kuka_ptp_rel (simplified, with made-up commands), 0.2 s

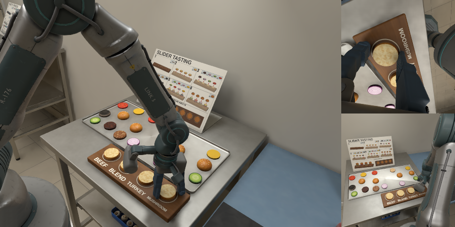R joints 67 29 122 1 36 -86, 195 -390 35, -4 10 -99, -31 94 11, 63. Torso joints 205. Base. Camera -321 -434 648, 85 4 -52, 8 -99 6

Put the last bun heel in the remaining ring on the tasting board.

PTP_REL {A1 0.00, A2 -0.50, A3 -0.06, A4 -0.01, A5 0.54, A6 0.01}
GRIP(63.1)
